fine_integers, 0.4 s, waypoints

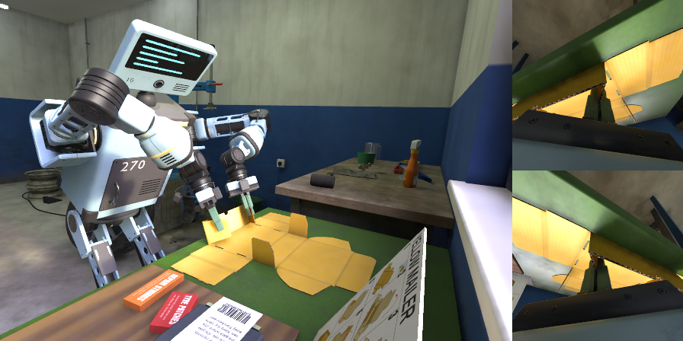R 502 -29 55, 47 10 -88, -61 75 -24, 2. L 499 144 54, 47 -8 -88, 57 79 24, 2. Base. Camera 1008 -647 375, -52 84 -18, 84 54 5
50160,-2865,5542,-9563,24661,-1039,216,49885,14370,5394,8831,24946,1209,217,0,0,0

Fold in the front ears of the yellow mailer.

51063,-4766,5698,-3815,25924,-194,1790,50663,16315,5624,3152,26006,505,1749,74,-23,0
